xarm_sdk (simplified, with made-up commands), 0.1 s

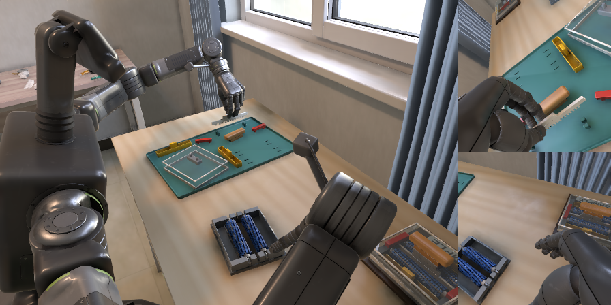R 445 -330 165, -32 54 -78, 95 15 -28, 96, tips 15 -12 123, 21 106 124, 4 106 125, -13 107 122, -28 104 102. L 608 343 75, 0 0 -100, -14 99 0, 0, tips 15 -39 124, 24 -54 124, 6 -53 125, -10 -40 63, -21 -39 56. Base. Camera 199 -673 600, 30 79 -53, 91 -41 -9
right.set_servo_cartesian([444.8, -329.7, 164.8, -160.0, -33.7, 87.3])
right.set_gripper_position(850)
right.move_thumb(15.0, -12.0, 123.1)
right.move_index(21.1, 105.7, 124.2)
right.move_middle(4.0, 106.3, 125.3)
right.move_ring(-12.5, 106.7, 121.6)
right.move_little(-28.1, 104.4, 102.2)
left.set_servo_cartesian([608.4, 343.3, 75.1, -179.9, 0.3, -171.8])
left.set_gripper_position(0)
left.move_thumb(15.2, -39.0, 123.8)
left.move_index(23.9, -53.6, 124.5)
left.move_middle(5.9, -53.1, 124.9)
left.move_ring(-9.7, -40.3, 62.7)
left.move_little(-21.1, -39.2, 56.2)
base.move(0.0, 0.0, 0.0)

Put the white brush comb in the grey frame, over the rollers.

left.set_servo_cartesian([593.1, 305.1, 100.0, -180.0, 0.2, -166.3])
left.move_thumb(16.2, -51.9, 119.2)
left.move_index(21.8, -47.7, 122.6)
left.move_middle(6.0, -46.3, 121.8)
left.move_ring(-9.8, -40.3, 60.4)
left.move_little(-20.1, -40.2, 54.2)
base.move(0.0, -0.1, 0.0)
